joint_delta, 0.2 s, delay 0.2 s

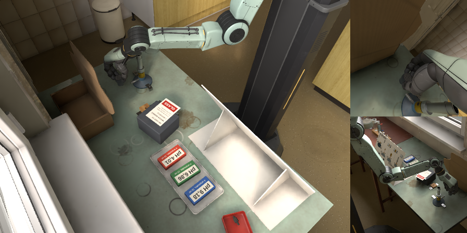R joints 14 12 87 -28 -74 49, 605 -214 75, 0 0 -100, 47 -88 0, 25, tips 20 35 148, 31 80 150, 8 78 149, -13 48 75. Torso joints 732. Camera 782 594 855, -29 -52 -80, -87 49 0

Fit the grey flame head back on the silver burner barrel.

R510490664523374408485t505540483i497477492m499478490r500501496
